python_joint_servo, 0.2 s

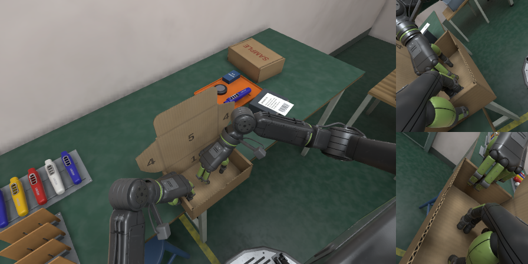R joints 44 19 -54 92 69 -75 -39, 425 21 767, 1 0 -100, -3 100 0, 45, tips 15 17 124, 23 77 125, 6 77 125, -10 40 64, -21 40 58. L joints 18 34 -16 115 70 -91 -47, 388 165 801, 7 -1 -100, -12 99 -2, 6, tips 14 -46 124, 24 -68 125, 6 -67 124, -10 -42 53, -22 -42 51. Torso joints 358. Base. Camera 118 237 1445, 56 -30 -77, -50 -86 -3
right.servo_j([0.767, 0.328, -0.945, 1.608, 1.200, -1.304, -0.677])
right.gripper.move(0.045)
right.move_thumb(0.015, 0.017, 0.124)
right.move_index(0.023, 0.077, 0.125)
right.move_middle(0.006, 0.077, 0.125)
right.move_ring(-0.010, 0.040, 0.064)
right.move_little(-0.021, 0.040, 0.058)
left.servo_j([0.319, 0.589, -0.275, 2.007, 1.216, -1.586, -0.826])
left.gripper.move(0.006)
left.move_thumb(0.014, -0.046, 0.124)
left.move_index(0.024, -0.068, 0.125)
left.move_middle(0.006, -0.067, 0.124)
left.move_ring(-0.010, -0.042, 0.053)
left.move_little(-0.022, -0.042, 0.051)
torso.move(0.358)
base.move(0.000, 0.000, 0.000)

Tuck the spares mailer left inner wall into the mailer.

right.servo_j([0.760, 0.328, -0.950, 1.597, 1.200, -1.302, -0.687])
right.gripper.move(0.049)
right.move_thumb(0.015, 0.015, 0.124)
right.move_index(0.024, 0.078, 0.125)
right.move_middle(0.007, 0.079, 0.126)
right.move_ring(-0.010, 0.041, 0.064)
right.move_little(-0.021, 0.040, 0.057)
left.servo_j([0.324, 0.576, -0.305, 1.965, 1.201, -1.584, -0.837])
left.gripper.move(0.001)
left.move_thumb(0.017, -0.058, 0.119)
left.move_index(0.024, -0.067, 0.123)
left.move_middle(0.006, -0.065, 0.123)
left.move_ring(-0.011, -0.043, 0.056)
